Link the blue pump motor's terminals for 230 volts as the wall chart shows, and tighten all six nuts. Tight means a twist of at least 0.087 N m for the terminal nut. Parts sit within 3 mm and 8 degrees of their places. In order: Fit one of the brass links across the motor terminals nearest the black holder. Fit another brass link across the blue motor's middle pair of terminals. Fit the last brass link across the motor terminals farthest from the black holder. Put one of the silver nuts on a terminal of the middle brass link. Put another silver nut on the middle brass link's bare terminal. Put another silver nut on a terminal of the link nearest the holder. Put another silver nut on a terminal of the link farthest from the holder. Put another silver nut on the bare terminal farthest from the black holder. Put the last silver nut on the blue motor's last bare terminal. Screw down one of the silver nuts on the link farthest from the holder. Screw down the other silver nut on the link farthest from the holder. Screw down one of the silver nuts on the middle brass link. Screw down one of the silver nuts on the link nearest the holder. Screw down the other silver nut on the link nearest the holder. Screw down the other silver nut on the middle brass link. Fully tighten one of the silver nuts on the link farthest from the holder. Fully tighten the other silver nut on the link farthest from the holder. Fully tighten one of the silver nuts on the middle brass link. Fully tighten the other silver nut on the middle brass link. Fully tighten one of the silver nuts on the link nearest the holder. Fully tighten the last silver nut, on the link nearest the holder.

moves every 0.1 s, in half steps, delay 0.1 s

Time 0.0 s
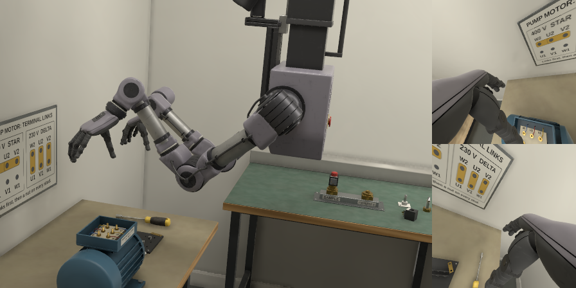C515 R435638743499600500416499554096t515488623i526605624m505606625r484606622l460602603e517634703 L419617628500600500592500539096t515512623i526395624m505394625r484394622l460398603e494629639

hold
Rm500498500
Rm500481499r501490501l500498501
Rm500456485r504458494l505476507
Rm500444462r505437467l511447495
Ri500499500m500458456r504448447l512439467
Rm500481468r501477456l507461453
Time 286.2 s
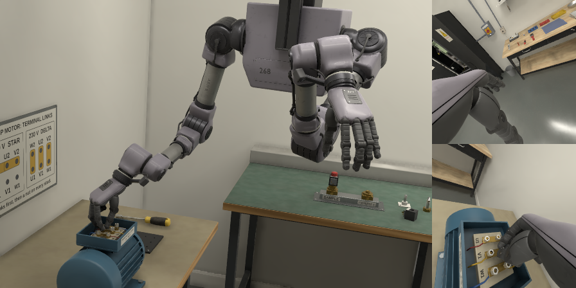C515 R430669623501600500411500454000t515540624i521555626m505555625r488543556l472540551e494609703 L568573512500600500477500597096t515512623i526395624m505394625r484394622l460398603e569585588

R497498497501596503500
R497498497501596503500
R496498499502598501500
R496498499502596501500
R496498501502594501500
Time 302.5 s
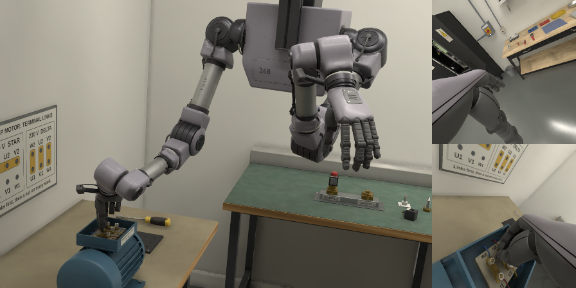C515 R428669622499600500478500598005t516537625i521555623m505558625r488542556l472540551e486607658 L567573512500600500477500597096t515512623i526395624m505394625r484394622l460398603e569585587

Rt499496499m500508501r500500506l500499504
R503504503t499499500i500502501m500508502r500499506l500499505
Rm500508503
Ri500501500r500498503l500499504
Rm500508503r500499502
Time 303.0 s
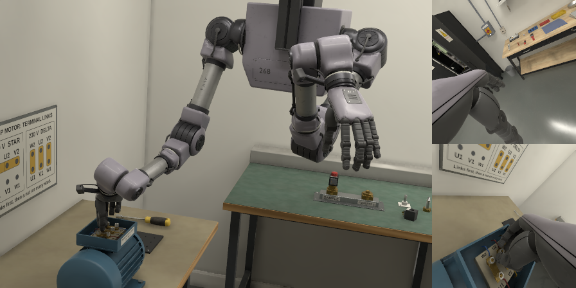C515 R428668622499600500478500598013t515533624i522560625m505561624r489540565l473538558e486607658 L567572512500600500477500597096t515512623i526395624m505394625r484394622l460398603e569585587

Rm500508503
R502504505
R504500506500492500500m500508504
R504494506500484500500m500508504
R505492504499472497500m500508503
R506494502499458497500
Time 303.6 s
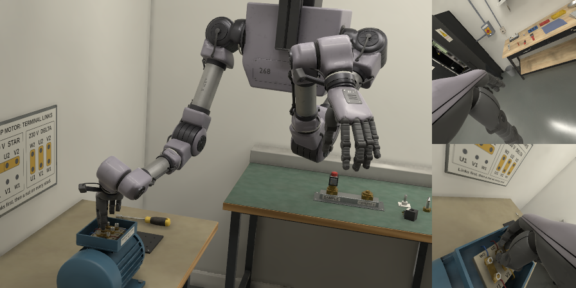C515 R428667622499600500470499596015t515533624i522561625m505564626r489540566l473538560e487608659 L567573512500600500477500597096t515512623i526395624m505394625r484394622l460398603e569585587

R506496502498444499500m500505501
R504500501498428499500
R502502501500412500500m500497499
R502500501500404500500m500493498
R502500501500412500500m500493498
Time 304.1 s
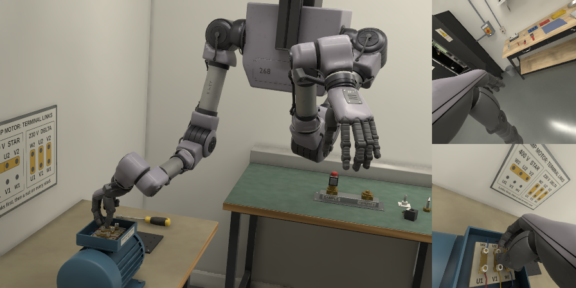C515 R429667623500600501419500559016t515533624i522561625m505567627r489540566l473538560e496612672 L567573512500600500477500597096t515512623i526395624m505394625r484394622l460398603e569585587

R498502499497426501500m500495499
R497506497497442501500
R500508500498456499500
R501510498498472499500
R498510499497482501500t500502500i500498500m500497500
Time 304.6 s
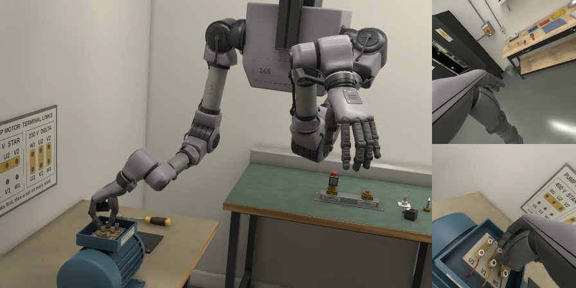C515 R429668623500600500400500507013t515533624i522561625m505561625r489540566l473538560e499613689 L568573512500600500477500597096t515512623i526395624m505394625r484394622l460398603e569585587

R500508500500490500500t500504500i500496500m500495500
R500506500500496500500t500504500m500495500
Rt500504500i500496500m500494500
Rt500505500i500501500m500494500
R502502501500502500500t501502499i500499499m500499499
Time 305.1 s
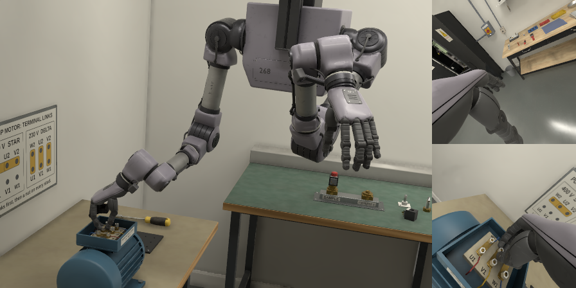C515 R429669623500600500400500501006t514535625i521557626m505554626r489540566l473538560e499612691 L567573512500600500477500597096t515512623i526395624m505394625r484394622l460398603e569585587

R502502501500504500500t502510496i500495498m500497497r500500498l500500498
R501502498500510500500t502516493i499491497m500494495r500500497
R499502497500518500500t502515495m500494497l500500497
R499500497500532500500t502513495m500496498r500500497
R499500497500546500500t503515495i499491497m500499500r500500497l500500498
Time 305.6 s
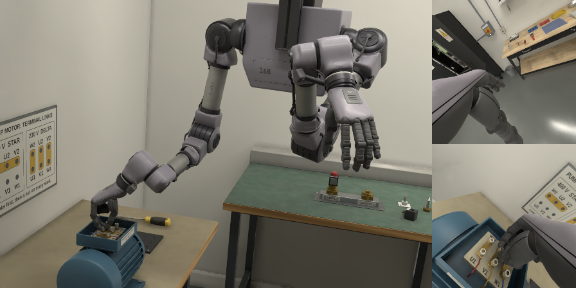C515 R429669623500600500401500511000t514538623i521557625m505549622r489540563l473538557e499613689 L568573512500600500477500597096t515512623i526395624m505394625r484394622l460398603e569585588

R497500497500560500500t504517493i499489496l500500498
R496500499500572500500r500500497l500500498
R496500499502578501500t504518493i499489496m500500501l500500498
R496500499502578501500r500501497l500501498
R496500501502574501500
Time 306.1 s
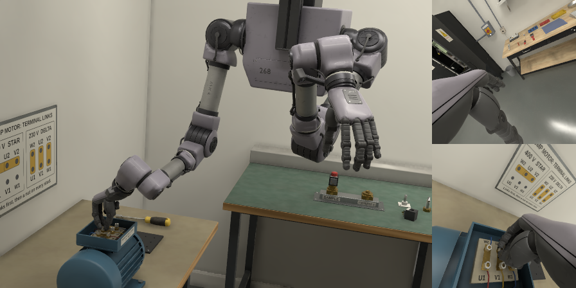C515 R429669622500600500426500567000t513539623i521557625m505549623r489540559l473538554e497612673 L568573512500600500477500597096t515512623i526395624m505394625r484394622l460398603e569585588

R495502502500568500500t503511496i499492497l500500499
R494502504500558500500t501502499i500498499r500499501l500499501
R494500504502546501500t500499500i500501500m500501500
R497500503502532501500m500502500
R497500503500518500500t501501499i500502500m500503500
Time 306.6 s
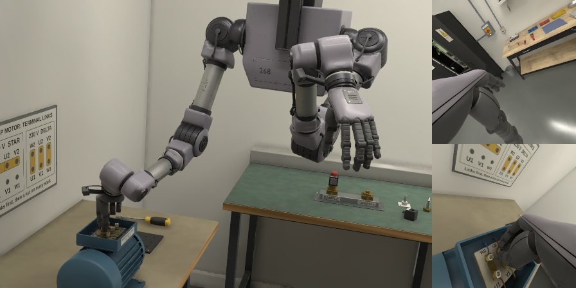C515 R429669622500600500470500595001t512537623i521557625m505548622r489540558l473538554e489608660 L568573512500600500477500597096t515512623i526395624m505394625r484394622l460398603e569585588

R497500503500508500500t501500500i500502500m500503501
Rt501498500i500503500m500505501
Rm500506501
Ri500501500m500507501
Rt500500499m500507502
Rt500501500m500507503
Rt500501500
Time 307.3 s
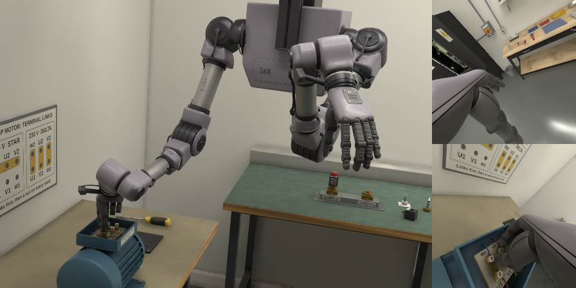C515 R429669622500600500475500597006t513535623i522561625m505551621r489540559l473538554e487607659 L568572512500600500477500597096t515512623i526395624m505394625r484394622l460398603e569585587

Rm500506504
Rm500506504
Rm500506504
R499498504500494500500m500506504
R499492504500486500500
R501488503500476500500
R502488501500466500500m500501500
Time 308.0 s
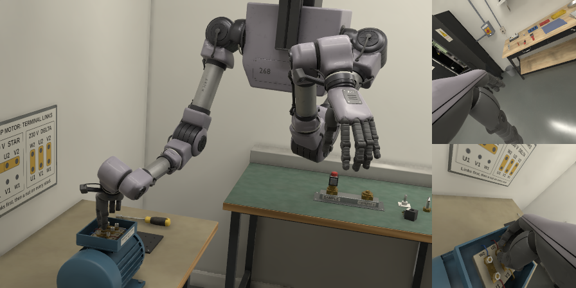C515 R428668623500600500468500595009t513536623i522561625m505558625r489540559l473538554e488608660 L567573512500600500477500597096t515512623i526395624m505394625r484394622l460398603e569585587

R504492508500462500500t501499500m500501499r500500503l500500502
R505498517500462500500t501498501r500500505l500500504
R506500525500462500500m500502500r500500505l500500504
R507500528500462500500t501498501r500500504l500500503
R507500526500462500500
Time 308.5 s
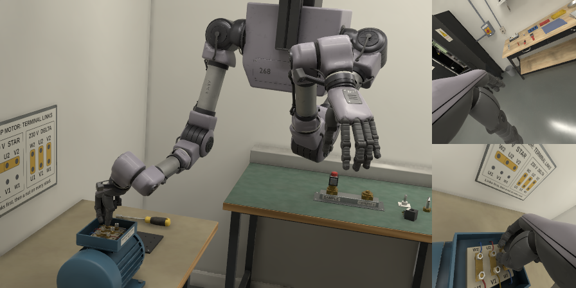C515 R430666627500600500437500578012t514534624i522561625m505559625r489540564l473538558e494611671 L567573512500600500477500597096t515512623i526395624m505394625r484394622l460398603e569585587

R506500519500458500500m500501500
R505500510499444502500r500500501
R503500503499428502500m500501500
R504502501500412500500
R501500503498396499500l500500501
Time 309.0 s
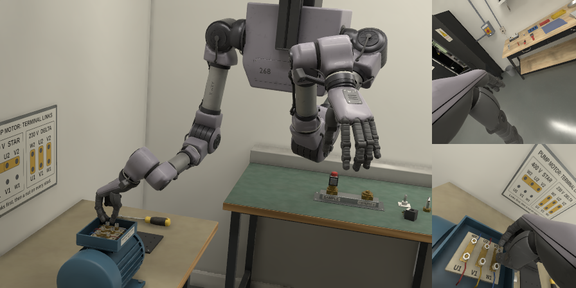C515 R431666630500600500406500533013t515533624i522561625m505561625r489540566l473538559e500613687 L568573512500600500477500597096t515512623i526395624m505394625r484394622l460398603e569585587

R501500504498392499500
R499500504498392499500
R497500501498390499500
R497500503498390499500
R497498503498394499500
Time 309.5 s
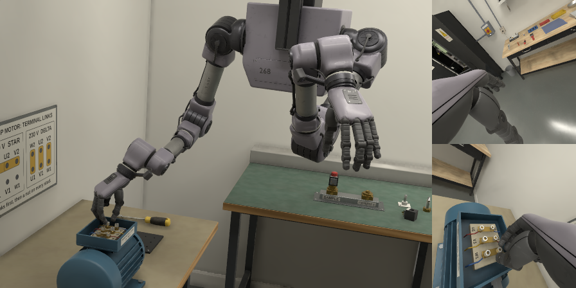C515 R431667631500600501422500438013t515533624i522561625m505561625r489540566l473538560e492605714 L568573512500600500477500597096t515512623i526395624m505394625r484394622l460398603e569585587

R497498501499396497500
R496500501499402497500
R496500501499404497500
R496500501501404498500
R494498498501404498500
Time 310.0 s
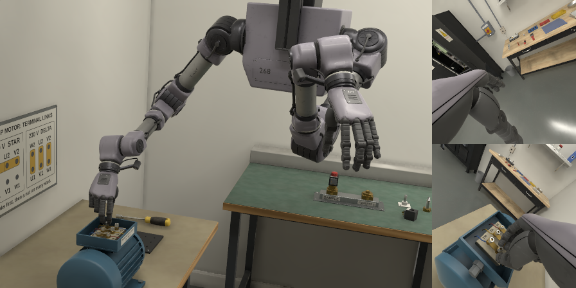C515 R430667631499600501504501400013t515533624i522561625m505561625r489540566l473538560e467590722 L567573512500600500477500597096t515512623i526395624m505394625r484394622l460398603e569585587

R497496497499398496500
R497496497499392496500
R499498497501400496500
R501498496501412496500
R503500497501426496500
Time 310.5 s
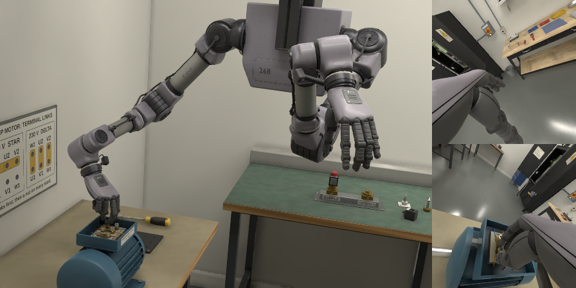C515 R430667631499600499582501443013t515533624i522561625m505561625r489540566l473538560e457592703 L567573512500600500477500597096t515512623i526395624m505394625r484394622l460398603e569585588

R503504499503446499500
R502508501503462499500
R500508500503474499500
R500506500503484499500t500504500i500497500m500497500
R500506500t500505500i500496500m500496500
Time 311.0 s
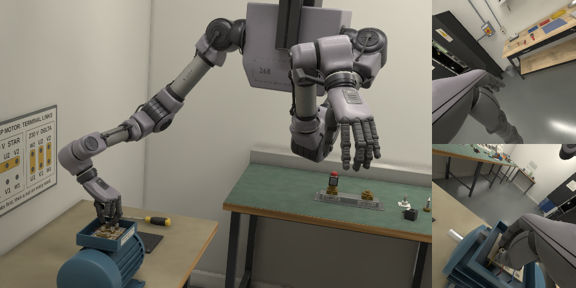C515 R430668631500600500598500481013t515533624i522561625m505561625r489540566l473538560e459597687 L567573512500600500477500597096t515512623i526395624m505394625r484394622l460398603e569585588

Rt500505500i500496500m500496500
Rt500505500i500495500m500496500
Rt500501500i500495500m500501500
Ri500495500
R499502502500506500500t501505498i500498499m500498499
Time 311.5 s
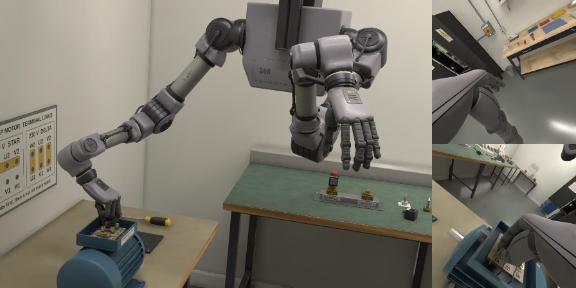C515 R430669631500600500598500482004t515537625i521555626m505558625r489540566l473538560e459597685 L567573512500600500477500597096t515512623i526395624m505394625r484394622l460398603e569585587

R499502502500514500500t501513496i500495498m500494498r500501498l500500498
R501502503499526502500t502520493i499492496m500490496r500500497
R501500503499540502500t503521492i499490496m500489496l500500497
R501500503500556500500r500500497
R501500503500574500500t503519492m500490495r500500497l500500498
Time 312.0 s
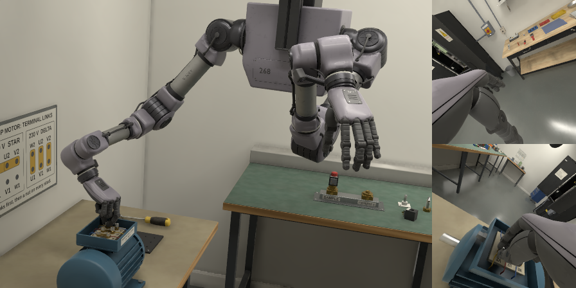C515 R430669631500600500591500459000t514540624i521554625m505557625r489540563l473538557e458596692 L567573512500600500477500597096t515512623i526395624m505394625r484394622l460398603e569585587

R501500503500586500500l500500498
R503500503498592499500r500500497l500500498
R502502501500592500500
R502502501500596500500t503518493r500501497l500501498
R502502501499594502500
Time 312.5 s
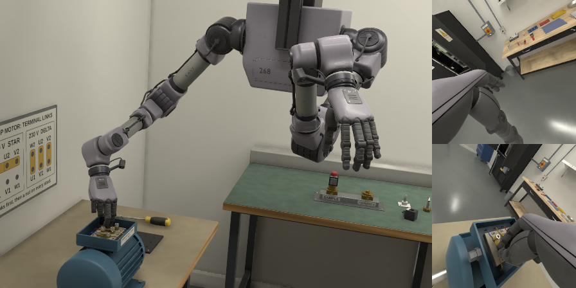C515 R431669631500600501532501405000t514541624i521555625m505557625r489540559l473538555e460590713 L568573512500600500477500597096t515512623i526395624m505394625r484394622l460398603e569585587

R502500501497592501500
R501500498497594501500t503517493i499489495r500501499l500501498
R501500498499594502500
R501500498501596503500
R499500497501592503500r500502499l500501499
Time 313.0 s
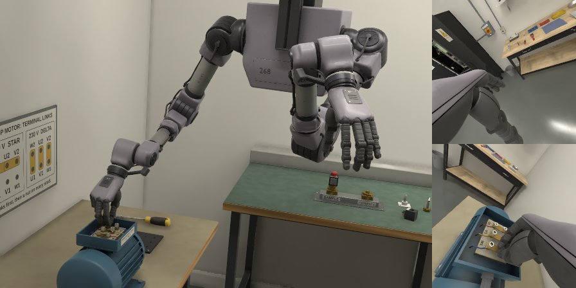C515 R431669630501600500449501414000t515541624i521555625m505557625r488542557l472539552e479598720 L568573512500600500477500597096t515512623i526395624m505394625r484394622l460398603e569585587

R499500497501594503500
R496500499501594503500
R496500499501592503500
R496500499501594503500t501515495i499491497m500493497
R496500499502594501500t501517493i499490496m500492496
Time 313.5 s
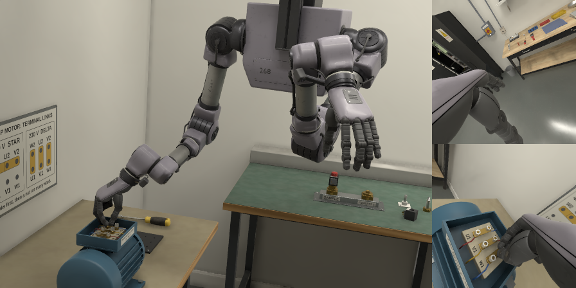C515 R431669629500600500401500484000t515540624i521555625m505556624r488543556l472540551e498609705 L568573512500600500477500597096t515512623i526395624m505394625r484394622l460398603e569585588

R496500501500594500500t502518492
R496500501500592500500t502519492
R495500502502592501500
R495498502502590501500
R496498505502582501500
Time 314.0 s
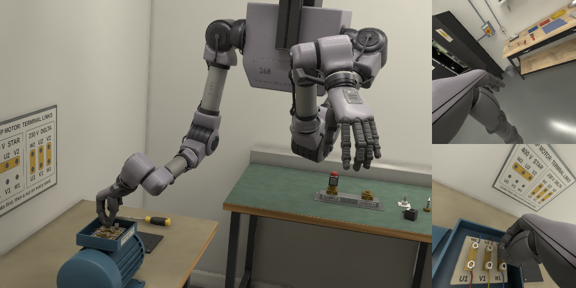C515 R431669629500600499425500566000t514540624i521554625m505556624r488543556l472540551e498613681 L568572512500600500477500597096t515512623i526395624m505394625r484394622l460398603e569585588

R496498505503574499500t501510497i500496498m500496498
R496498505501562498500t501500500i500499500m500499500
R498498506501546498500t500499500i500501500m500501500
R500500506500530500500
R499500504500516500500t500501499i500501500m500502500
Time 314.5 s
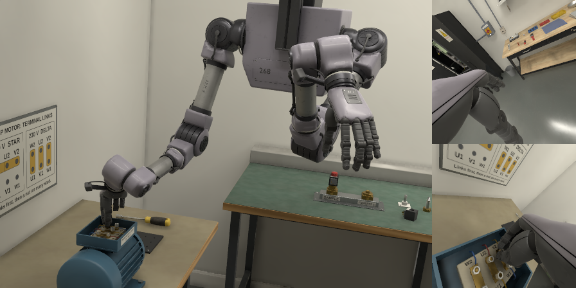C515 R430669630500600500473500596004t514536625i521555625m505556625r488543556l472540551e489610668 L567573512500600500477500597096t515512623i526395624m505394625r484394622l460398603e569585587

Rt500501499i500502500
R500500500501502498500t500499499i500504500m500504500
Rm500502500
R500500500
hold
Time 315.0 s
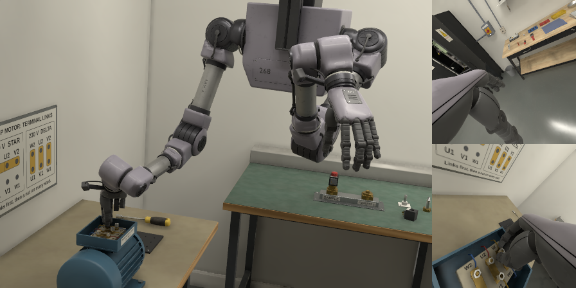C515 R430669630500600500478500598011t514534624i521559625m505560625r488543556l472540551e488609666 L567573512500600500477500597096t515512623i526395624m505394625r484394622l460398603e569585587

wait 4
R500496500
R500492500
R500488500
R500488500t501500500r500499502l500499502
Rt501499500i500501500m500501500r500499505l500499504
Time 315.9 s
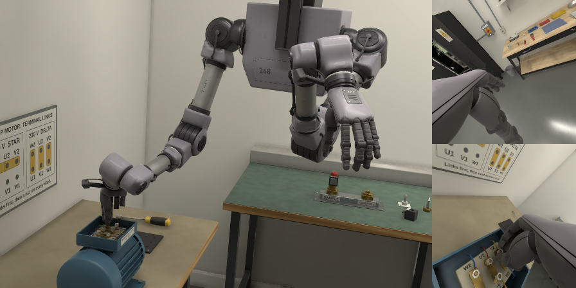C515 R430667630500600500478500598010t514534624i522559625m505560625r488543556l472540551e488609667 L567573512500600500477500597096t515512623i526395624m505394625r484394622l460398603e569585587

Rr500499505l500499504
Ri500502500r500499505l500499505
Rr500499505l500499504
R500498500r500499504l500499504
Rr500499503
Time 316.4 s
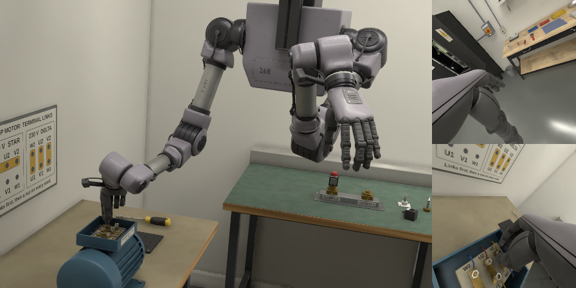C515 R430666630500600500478500598013t515533624i522561625m505561625r489541563l473538558e488609667 L567573512500600500477500597096t515512623i526395624m505394625r484394622l460398603e569585587

R500500500500494500500r500499502
R500500500500470500500
R503498499500442500500
R504500499500418500500
R504500499499404502500
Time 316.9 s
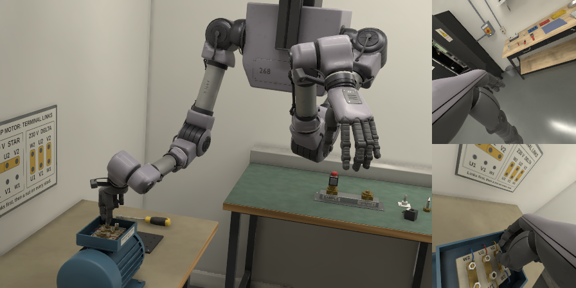C515 R430666630501600500450500586013t515533624i522561625m505561625r489540566l473538559e491611671 L567573512500600500477500597096t515512623i526395624m505394625r484394622l460398603e569585587

R504500501499400502500
R504500501498400499500
R501500503498398499500
R499500504497396501500
R499500502497398501500
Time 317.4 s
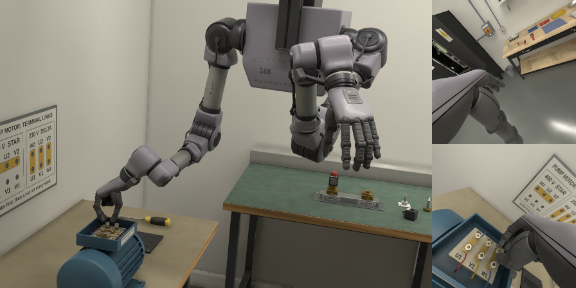C515 R431666630501600501401500511013t515533624i522561625m505561625r489540566l473538559e500612693 L568573512500600500477500597096t515512623i526395624m505394625r484394622l460398603e569585587

R499498502498398499500
R499498502498398499500
R499500502498398499500
R499500502498398499500
R497498501499398497500
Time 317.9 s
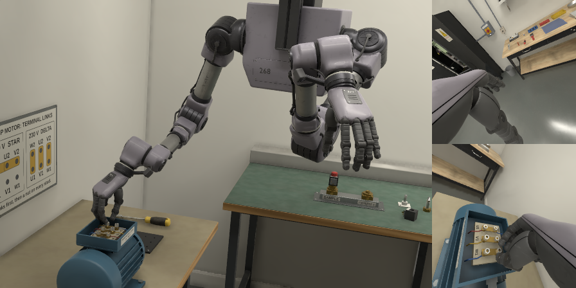C515 R431666630499600501434500425013t515533624i522561625m505561625r489540566l473538559e488603717 L568573512500600500477500597096t515512623i526395624m505394625r484394622l460398603e569585587

R495498502499402497500
R496498501499404497500
R496500501499402497500
R496498499499404497500
R497496497499400497500
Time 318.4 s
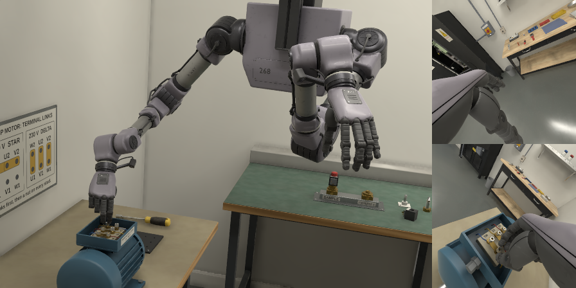C515 R430666631499600501519501402013t515533624i522561625m505561625r489540566l473538559e464589720 L567573512500600500477500597096t515512623i526395624m505394625r484394622l460398603e569585587

R499496497501400496500
R499496497501398496500
R499498496501398496500
R501498496501408496500
R503500497501420498500
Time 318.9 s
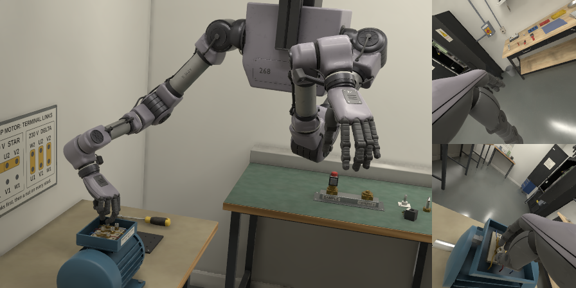C515 R430666630499600499590500457013t515533624i522561625m505561625r489540566l473538559e457593698 L567573512500600500477500597096t515512623i526395624m505394625r484394622l460398603e569585588

R502502501503438499500
R502504501503454499500
R500508500503468499500
R500510500502478501500
R501508498502488501500t500503500i500497500m500496500
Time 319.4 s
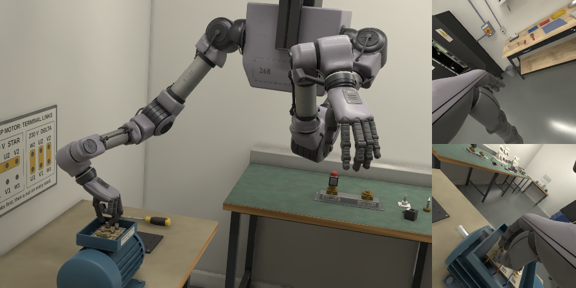C515 R430668630500600499600500502013t515533624i522561625m505561625r489540566l473538559e460598681 L567573512500600500477500597096t515512623i526395624m505394625r484394622l460398603e569585588

R500504500502494501500
R500502500t500504500i500496500
R500500500500502500500t500503500i500496500m500501500
R499500502t500503500i500496500
R499500502500502500500t500503500i500496500
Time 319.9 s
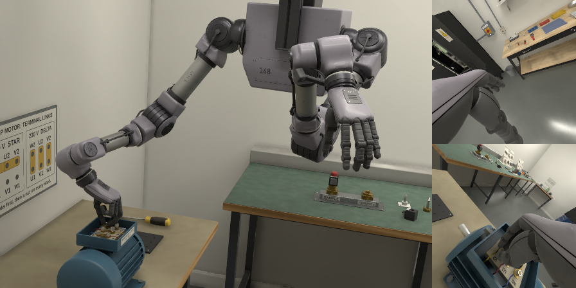C515 R430668630500600500600500506006t515537624i521557625m505558625r489540566l473538559e461598678 L568573512500600500477500597096t515512623i526395624m505394625r484394622l460398603e569585587

R500500500500508500500t500504500i500501500
R500500500500516500500t500504498i500498499m500498499
R500500500500530500500t501511496i500494498m500494498r500500497l500500498
R501502503500544500500t502515494i499491497m500491497
R501500503500560500500m500493497r500500497l500500497
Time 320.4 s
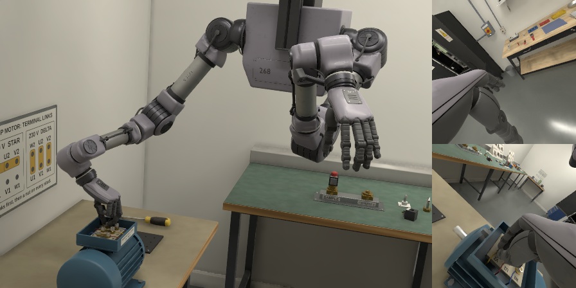C515 R430668630500600500599500489002t515539624i521555625m505558625r489540565l473538559e460598682 L567573512500600500477500597096t515512623i526395624m505394625r484394622l460398603e569585587

R501500503500574500500t503516494i499491497m500493497r500500497
R501500503498584499500t503517493i499491496m500492496r500500497l500500498
R501500503498588499500i499490496l500500498
R502500501500592500500r500500497l500500498
R502502501500592500500
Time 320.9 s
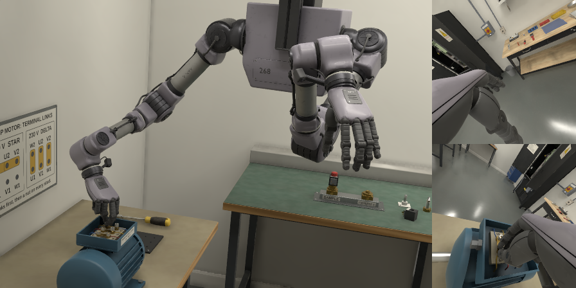C515 R430668631500600501566500425000t514541623i521555625m505557625r489540560l473538555e458592704 L568573512500600500477500597096t515512623i526395624m505394625r484394622l460398603e569585587

R502502501499594502500m500491496r500501497l500501498
R502502501499592502500
R503502499497590501500
R501500498497590501500t503516494r500501499l500501498
R501500498499592502500
